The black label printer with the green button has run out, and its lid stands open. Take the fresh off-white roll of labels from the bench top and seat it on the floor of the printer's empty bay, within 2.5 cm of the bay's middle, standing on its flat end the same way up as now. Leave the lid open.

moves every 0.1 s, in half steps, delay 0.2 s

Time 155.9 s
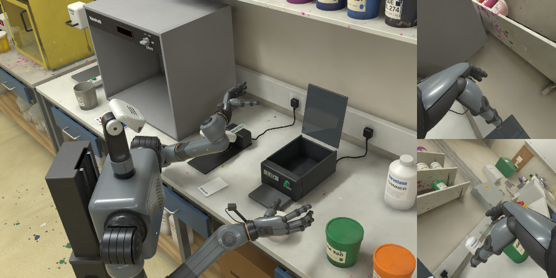C535 R539758514570499571569476432096t517487622i529606624m506607625r482607621e418813473 L515727639595495532532513406096t517513622i529394624m506393625r482393621e420789635

hold
R500496500 L500496500
R500488500e500488500 L500488500e500488500
R500476500e497474501 L500476500e498474499
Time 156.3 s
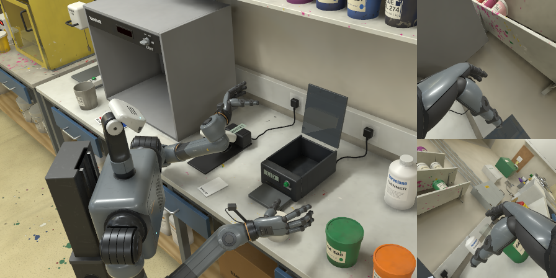C535 R539758514570499571569476432096t517487622i529606624m506607625r482607621e418813473 L515727639595495532532513406096t517513622i529394624m506393625r482393621e419789635

R498464499e497462501 L498464499e498464499
R498456499e501460498 L498456499e502458501
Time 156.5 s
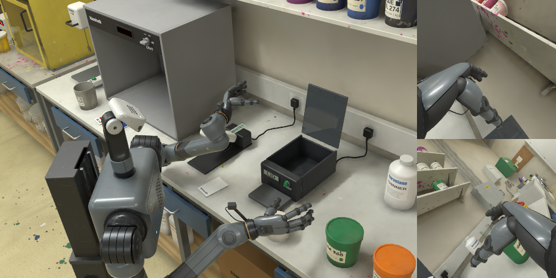C535 R540756514570499571569476432096t517487622i529606624m506607625r482607621e418813472 L516725639595495532532513406096t517513622i529394624m506393625r482393621e420788635

R500448500e508458497 L500448500e508456502
R500448500e508458497 L500448500e508456502
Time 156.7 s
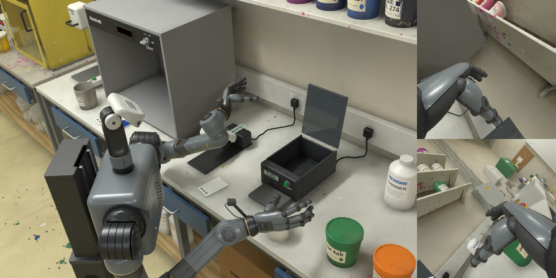C535 R539752514570499571569476432096t517487622i529606624m506607625r482607621e418809473 L515721639595495532532513406096t517513622i529394624m506393625r482393621e420784635

R500456500e503458499 L500456500e504458500
R500460500e500460500 L500458500e500460500
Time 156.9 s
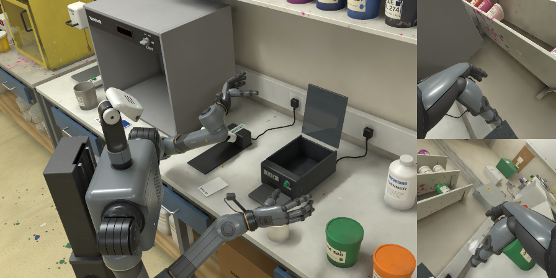C535 R539746514570499571569476432096t517487622i529606624m506607625r482607621e419804472 L515715639595495532532513406096t517513622i529394624m506393625r482393621e420779635

R500462500e497460501 L500462500e498460499
R500460500e500458500 L500460500e500460500
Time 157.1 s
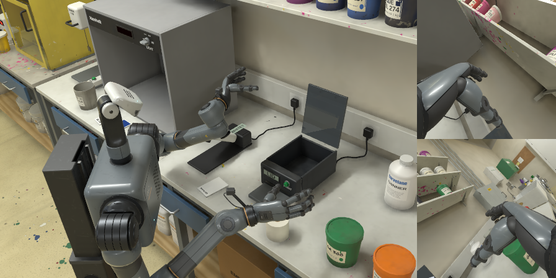C535 R539741514570499571569476432096t517487622i529606624m506607625r482607621e419800472 L515711639595495532532513406096t517513622i529394624m506393625r482393621e421775635

R501462498e497458501 L501462498e498460499
R501460498e497458501 L501460498e498458499
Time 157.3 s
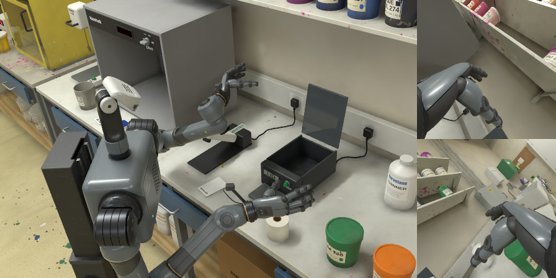C535 R539737514570499571569476432096t517487622i529606624m506607625r482607621e419795472 L515706639595495532532513406096t517513622i529394624m506393625r482393621e421770635

R500458500e497458501 L500458500e498458499
R498454499e501458498 L497454501e500456500
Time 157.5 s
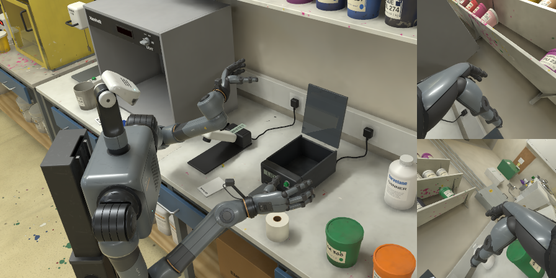C535 R539733514570499571569476432096t517487622i529606624m506607625r482607621e419791472 L516702639595495532532513406096t517513622i529394624m506393625r482393621e421766635

R498456499e500458500 L498456499e500458500
R500458500e500458500 L500458500e500458500
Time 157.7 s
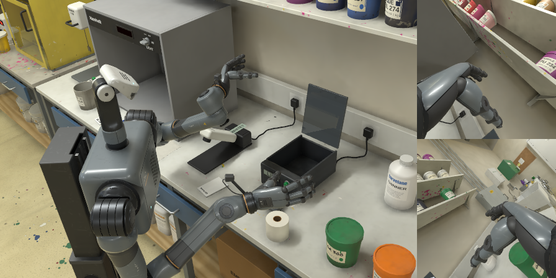C535 R539728514570499571569476432096t517487622i529606624m506607625r482607621e419786472 L515697639595495532532513406096t517513622i529394624m506393625r482393621e421761635

R500460500e500458500 L500460500e500458500
R500460500e500458500 L500460500e500458500
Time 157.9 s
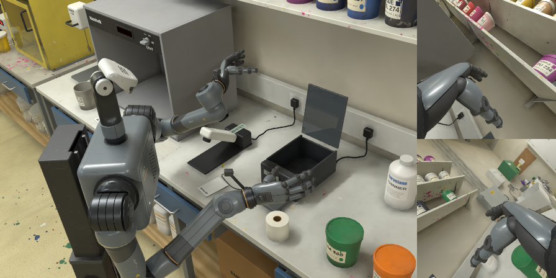C535 R539723514570499571569476432096t517487622i529606624m506607625r482607621e419781472 L515692639595495532532513406096t517513622i529394624m506393625r482393621e421757635

R500460500e499458502 L500460500e500458500
R500464500e496458503 L500462500e496460500
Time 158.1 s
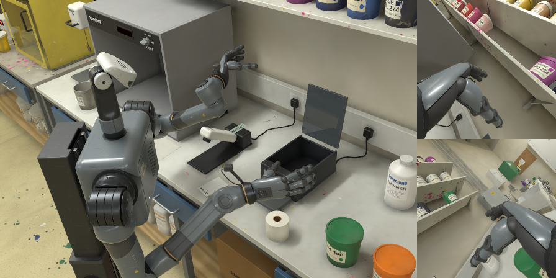C535 R539719514570499571569476432096t517487622i529606624m506607625r482607621e419777472 L515688639595495532532513406096t517513622i529394624m506393625r482393621e421752635

R500472500e489460504 L500472500e490462498
R500484500e492474503 L500484500e492476498
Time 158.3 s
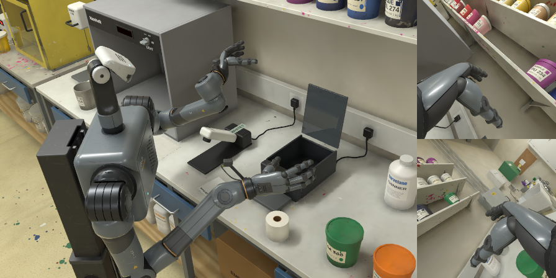C535 R539715514570499571569476432096t517487622i529606624m506607625r482607621e419772472 L515684639595495532532513406096t517513622i529394623m506393625r482393621e421748635

hold
L500500500
